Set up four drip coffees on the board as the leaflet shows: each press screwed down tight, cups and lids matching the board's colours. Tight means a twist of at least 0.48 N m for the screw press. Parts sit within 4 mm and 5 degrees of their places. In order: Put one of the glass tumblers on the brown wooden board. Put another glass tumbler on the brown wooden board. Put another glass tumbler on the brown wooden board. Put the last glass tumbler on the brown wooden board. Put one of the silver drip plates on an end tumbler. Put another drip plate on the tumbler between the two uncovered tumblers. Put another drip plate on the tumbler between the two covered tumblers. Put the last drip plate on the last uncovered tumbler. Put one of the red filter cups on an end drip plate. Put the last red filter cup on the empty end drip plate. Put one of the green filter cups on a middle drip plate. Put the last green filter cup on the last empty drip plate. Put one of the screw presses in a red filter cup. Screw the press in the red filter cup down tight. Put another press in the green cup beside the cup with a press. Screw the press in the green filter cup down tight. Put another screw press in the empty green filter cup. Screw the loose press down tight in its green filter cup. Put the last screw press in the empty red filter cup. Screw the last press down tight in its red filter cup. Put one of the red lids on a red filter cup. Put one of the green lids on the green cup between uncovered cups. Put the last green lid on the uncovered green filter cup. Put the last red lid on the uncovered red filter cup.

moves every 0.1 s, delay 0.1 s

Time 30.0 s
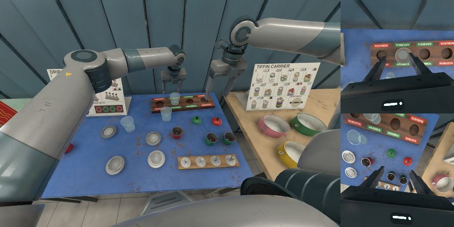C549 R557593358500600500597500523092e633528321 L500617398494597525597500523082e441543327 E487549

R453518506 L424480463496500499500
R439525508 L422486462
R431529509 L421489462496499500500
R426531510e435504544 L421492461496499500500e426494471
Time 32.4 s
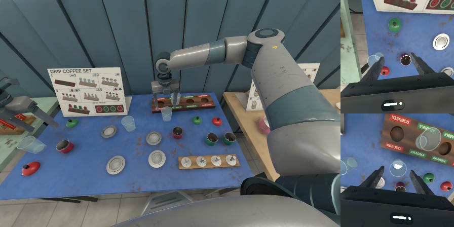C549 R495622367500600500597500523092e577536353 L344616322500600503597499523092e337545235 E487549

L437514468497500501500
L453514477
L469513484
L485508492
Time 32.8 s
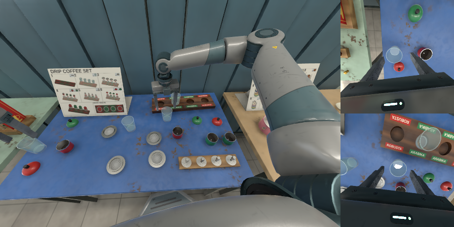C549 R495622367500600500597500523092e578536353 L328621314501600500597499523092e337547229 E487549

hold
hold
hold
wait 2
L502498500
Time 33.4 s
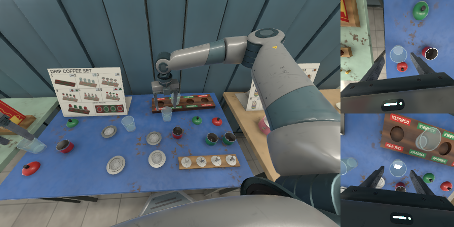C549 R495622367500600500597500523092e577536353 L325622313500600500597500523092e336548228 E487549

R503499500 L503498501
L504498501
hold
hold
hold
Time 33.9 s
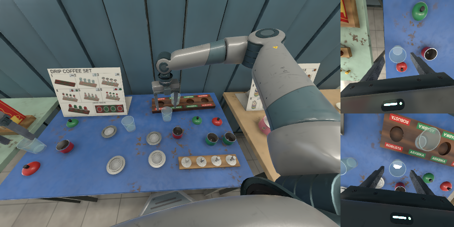C549 R496622367500600500597500523092e578536353 L325622313500600500597500523092e336548228 E487549

hold
R502508499
R503517499
R503527499
R502530499
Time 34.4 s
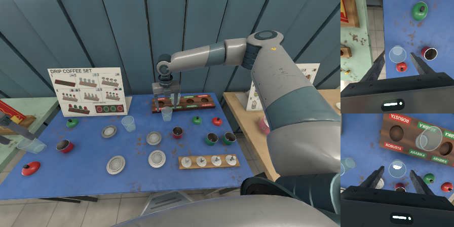C549 R496625367500600500597500523092e578537353 L325622313500600500597500523092e337548228 E487549

R502528499
R501521499
R501512499
R501505499500500500468
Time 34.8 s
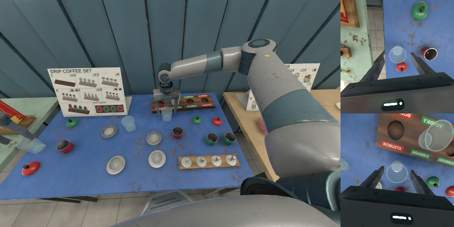C549 R496635367500600500597500523092e577544354 L325622313500600500597500523092e336548228 E487549

hold
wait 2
R501499499
R501494499500500500491
R502487500
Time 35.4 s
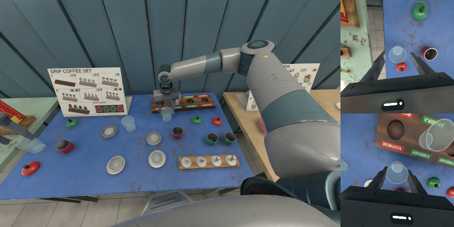C549 R496635367501600500597499523067e577544354 L325622313500600500597500523092e337548228 E487549

R508474503e508483497
R517465509 Le501495504
R533461518
R549465526 L502498499500500500500
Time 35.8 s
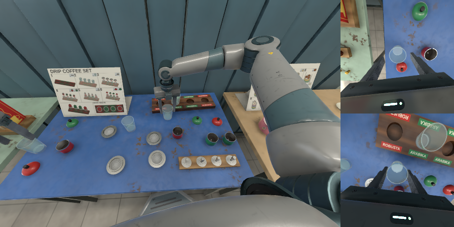C549 R498629368501600500597500523067e579540353 L325622313500600500597500523092e337548228 E487549

R561473533
R568481537e548495484
R570488538e544499484
R570492539e540501484
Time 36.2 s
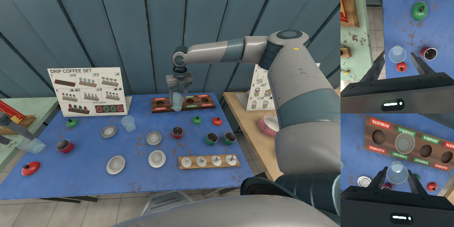C549 R515619378500600500597500523067e594536349 L326622313500600500597500523092e336547228 E487549

R570496539e535504485
R571498539e532505485
R570501538e527508487
R568503537e522508489
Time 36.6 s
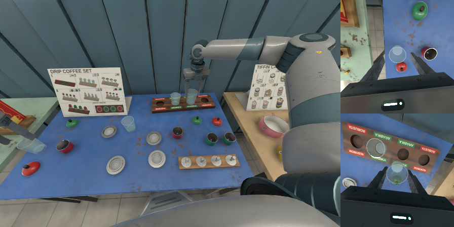C549 R538617392500600499597500523067e607537343 L325622313500600500597500523092e336547228 E487549

R559505532
R548506526
R534506518
R523505512
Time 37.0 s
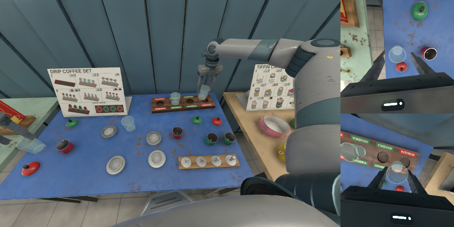C549 R558619403500600499597500523067e614540340 L325622313500600500597500523092e336547228 E487549

R514503507
R508502503501500500500
R504501501
hold
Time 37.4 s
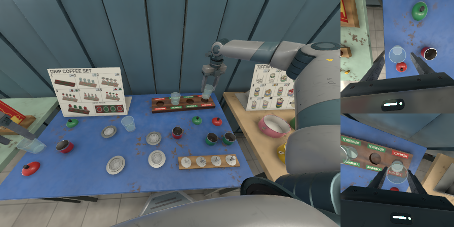C549 R565621407500600500597500523067e616541339 L325622313500600500597500523092e336547228 E487549

hold
hold
R500506499
R500513498
R500520498
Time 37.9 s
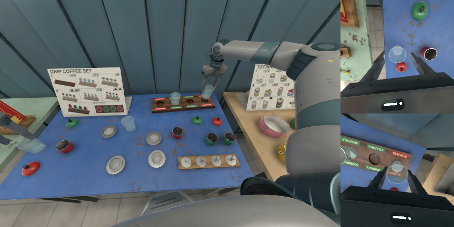C549 R565622407500600500597500523067e616542339 L325622313500600500597500523092e336547228 E487549

R500523498
R500522499
R501519499e495508504
R501513499e495506504
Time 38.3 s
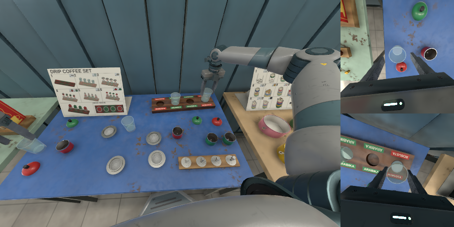C549 R565629407500600500597500523067e615545340 L325622313500600500597500523092e336547228 E487549

R501508499e496504503
R501505499e497504502
R501502499e497502502
Re497501502
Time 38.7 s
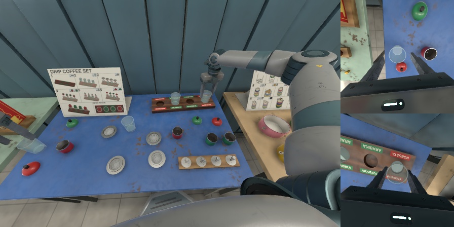C549 R565633407500600500597500523067e615547340 L325622313500600500597500523092e336547228 E487549

hold
hold
R501500499500500500515
hold
hold
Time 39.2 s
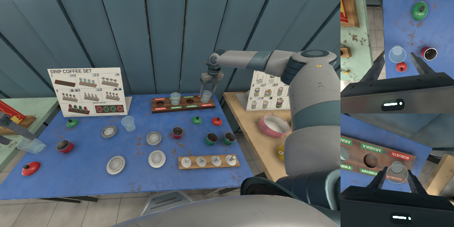C549 R565633407501600500597499523079e615547340 L325622313500600500597500523092e336547228 E487549

hold
R500495499 L501503500
R500488499 L502511500
R500475499 L502520500
R501460499 L501527500
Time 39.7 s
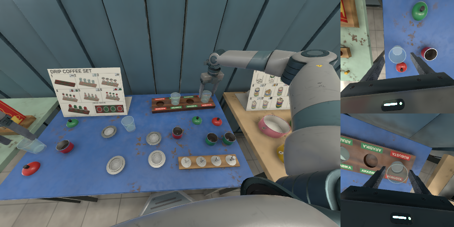C549 R565632407501600500597499523082e615546340 L325624313500600500597500523092e336547229 E487549

R501454499e500480498 L501528499
R501459499e498480499 L501524499
R501472499e497487500 L501516499
L501508500
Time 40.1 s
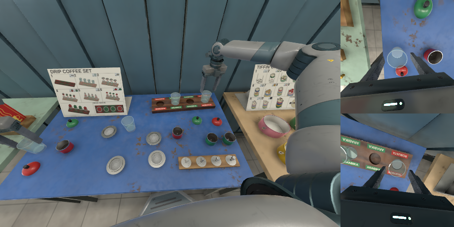C549 R565619407500600500597499523082e616540339 L326633313500600500597500523092e336549230 E487549

L501503499500500500467
hold
L501498499
hold
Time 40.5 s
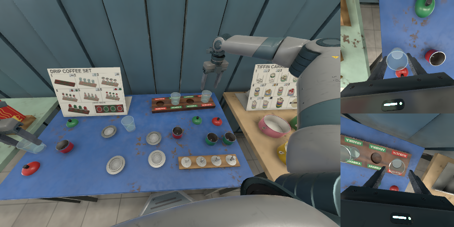C549 R565616407501600500597499523082e616538339 L326635313500600500597500523067e336550230 E487549

L501495499
L501490499500500500492
L505479502
L512466505
L526458513
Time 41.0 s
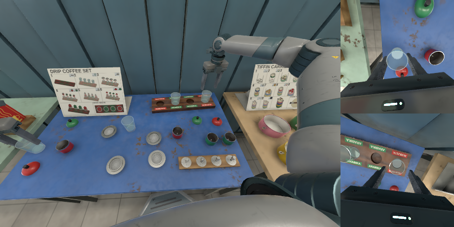C549 R565616407501600500597499523082e616538339 L326633313500600500597500523067e336550230 E487549

R501499499 L543456522
L557462529
L566469534e507485539
L571476535e510484546
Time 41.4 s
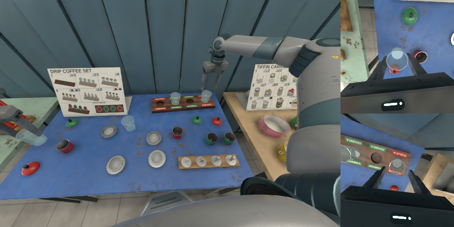C549 R565615407501600500597499523082e616538339 L337619320500600500597500523067e337546234 E487549

L573481536e513484551
L574486536e516487554
L574489537e519489556
L574491537e523491559
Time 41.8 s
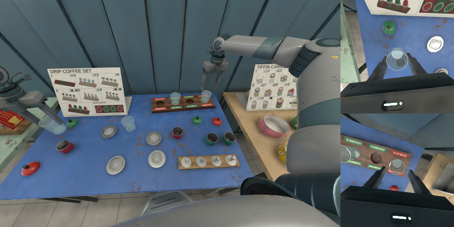C549 R565616407501600500597499523082e616538339 L360613332500600500597501523067e340541249 E487549

L574493537e527490560
L574495537
L574496538
L574498537
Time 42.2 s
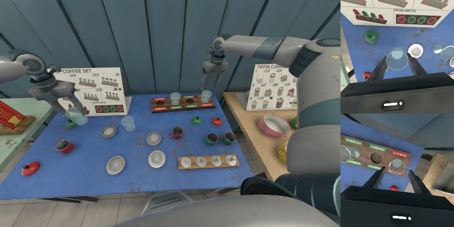C549 R565616407501600500597499523082e616538339 L385611345500600499597501523067e348538268 E487549

L574499537e543496560
L574500537e547496558
L574500537e551496556
L574502537
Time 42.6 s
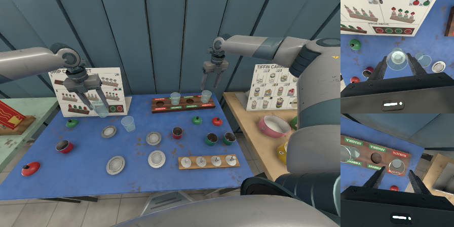C549 R565616407501600500597499523082e616538338 L409611358500600499597500523067e361536288 E487549

L573503537
L573504537
L573504537e566507546
L573505537e570506542
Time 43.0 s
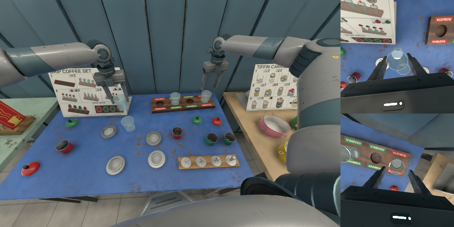C549 R565616407501600500597499523082e615538338 L433612371500600499597500523067e380536305 E487549

L573507537e575507539
L572508537
L571510536
L565510533
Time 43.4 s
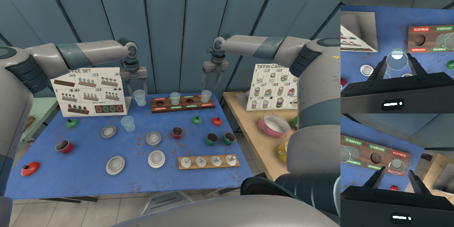C549 R565616407500600500597500523082e615538338 L458614384500600499597500523067e403538319 E487549

L555511528
L541510522
L528509515
L516507509
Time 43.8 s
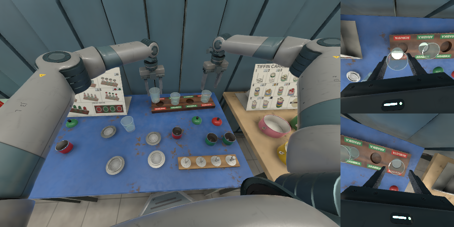C549 R564616406500600500597500523082e615538338 L478618394500600499597500523067e427544326 E487549

L508505504
L503504501
hold
hold
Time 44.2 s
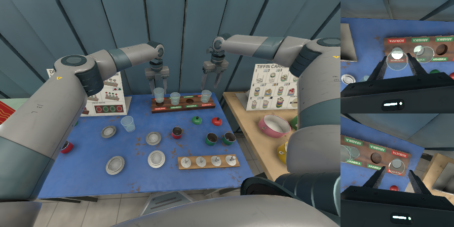C549 R564616406500600500597500523082e615538338 L483621397500600500597500523067e434546327 E487549

hold
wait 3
R498498498 L498498497
L497498497
hold
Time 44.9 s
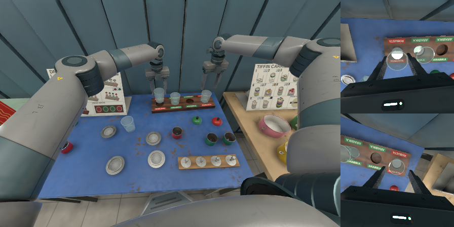C549 R564616406500600500597500523082e615538338 L482621397500600500597500523067e433547327 E487549

hold
hold
L499500498
L499505498e506502501
L499511498
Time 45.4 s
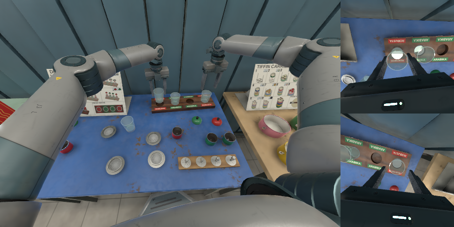C549 R564616406500600500597500523082e615538338 L482621397500600500597500523067e433547327 E487549

L499518498
L499522497
L499522498
L499518498
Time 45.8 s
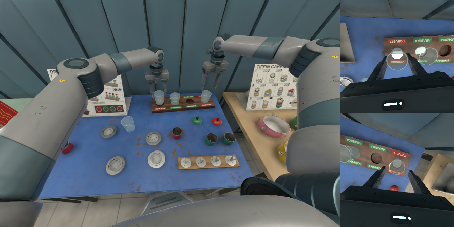C549 R564616406500600500597500523082e615538338 L482627397500600500597500523067e433549327 E487549

L499513498
L499508498
L500504498
hold
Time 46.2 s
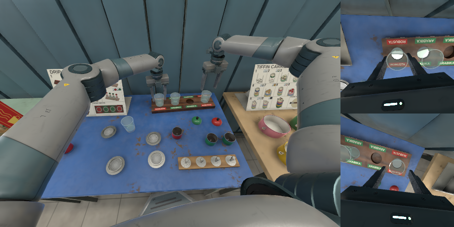C549 R564616406500600500597500523082e615538338 L482633396500600500597500523067e433553327 E487549

hold
hold
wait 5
L500500498500500500515
hold
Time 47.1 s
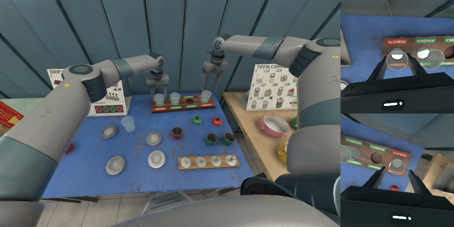C549 R564616406500600500597500523082e615538338 L482633396500600500597500523067e433553327 E487549

hold
hold
R495498497500500500510 L499491499
R489498494 L499478499
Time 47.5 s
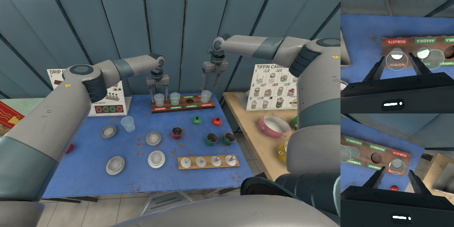C549 R564616406500600500597500523084e615538338 L482634396500600500597500523082e434553327 E487549

R477499488 L493466495
R462499481 L483459488500498500500e478474497
R447499474 L467460479500495500500e456472492
R435498469 L450465468500493500500e436473486
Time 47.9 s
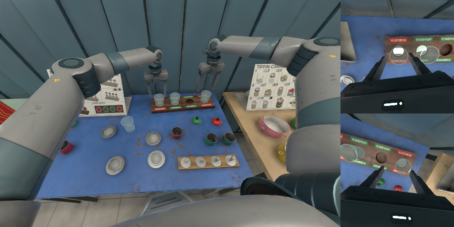C549 R556616402500600500597500523092e613538339 L479623395500600500597500524082e430548326 E487549

R429499465 L436472460500491500500e423477479
R425499464 L428478455499490499500e418480472
R425500463 L426484453499489499500
R426500464e454495518 L425488452499489499500
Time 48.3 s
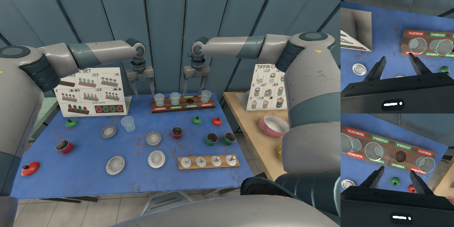C549 R533616392501600500597499523092e605536344 L460614383500600501594500534082e406538320 E487549

R426501464e449496518 L425491451499489500500
R426500464e445496517 L424493451499489500500
R425501463e443498515 L424495451498489500500
R425501463e439498513 L424497452499489500500
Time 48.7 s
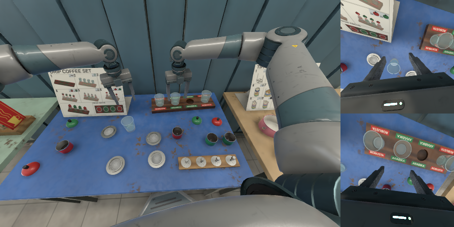C549 R509616380501600500597499523092e589534349 L435611367500600501589499545082e380534306 E487549

R425501464 L424499452499489500500
R426501464 L425500452499489500500
R426502464 L425501452499489500500e452505439
R427503464 L426503452499489501500
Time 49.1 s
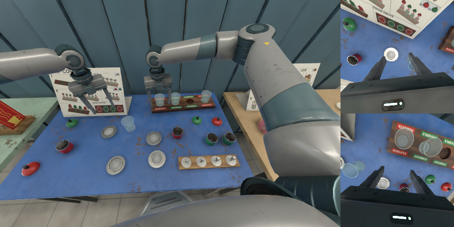C549 R481617367501600500597499523092e563533354 L407611349501600501582499558082e356535281 E487549

R427504464e429503497 L428504454499489501500
R427505465 L433506457499490501500
R430505466 L445508464499492500500
R435507468 L461509474499494500500
